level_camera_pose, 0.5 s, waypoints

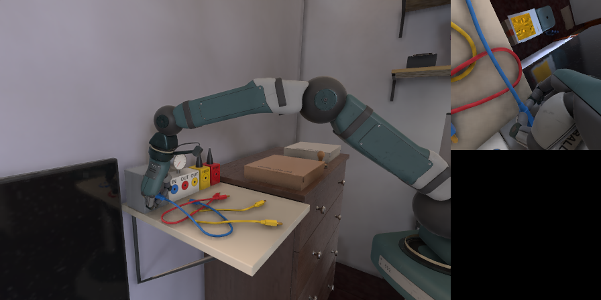R -185 264 621, -3 78 62, -45 54 -71, 0, tips 22 36 105, 19 58 108, 7 44 63. Base. Camera 298, 0 19 98, 100 0 0
R454566405497578562455554429000t500500500i500500500m500500500 B500500500

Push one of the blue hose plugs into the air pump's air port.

R455566405496578562454554429000t499516491i503482489 B500500499
